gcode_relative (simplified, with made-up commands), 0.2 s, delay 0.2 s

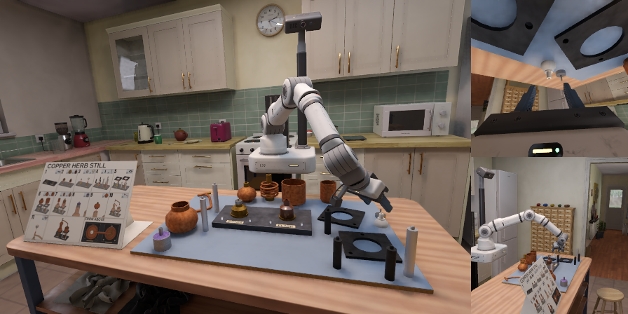R 590 389 88, -46 53 -71, -75 -66 0, 56. Base. Camera 1360 196 402, -93 -30 -20, -29 95 -7

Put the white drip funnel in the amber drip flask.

G91 G1 X0.0 Y0.2 Z-0.5 A0.1 B0.2 C0.1 S56.0
